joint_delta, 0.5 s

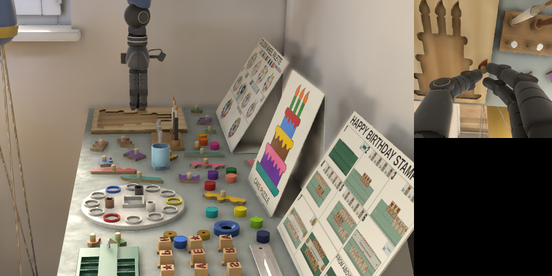R joints 92 12 -122 115 -60 -10 -62, 550 36 94, -1 -1 -100, -31 -95 1, 2, tips 0 -12 177, 15 14 179, -15 10 178. Torso joints 822. Camera -175 -1880 648, 43 85 -31, 90 -44 2

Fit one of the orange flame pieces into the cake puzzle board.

R497471494346522572342498t500503499i500496499m500500499 T501
